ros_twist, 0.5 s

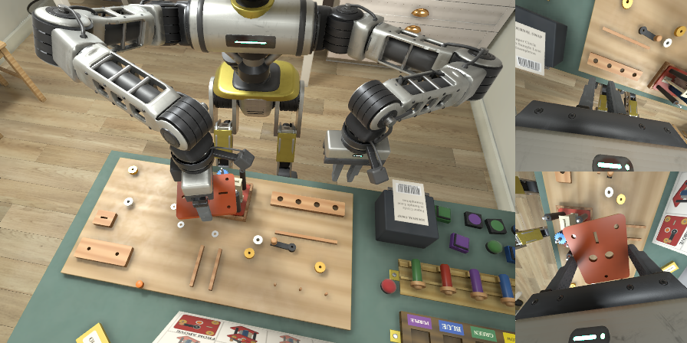R 472 -65 198, 1 0 -100, 98 18 1, 92. L 402 218 184, 0 0 -100, 0 -100 0, 21. Base. Camera 758 60 742, -53 -4 -84, -7 100 0

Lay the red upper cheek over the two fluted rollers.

right_twist: {linear: {x: -0.143, y: 0.023, z: -0.024}, angular: {x: -0.01, y: -0.01, z: -0.52}}
right_gripper: {position: 0.078}
left_twist: {linear: {x: 0.000, y: 0.000, z: 0.000}, angular: {x: 0.00, y: 0.00, z: 0.00}}
left_gripper: {position: 0.021}
cmd_vel: {linear: {x: 0.000, y: 0.000}, angular: {z: 0.000}}
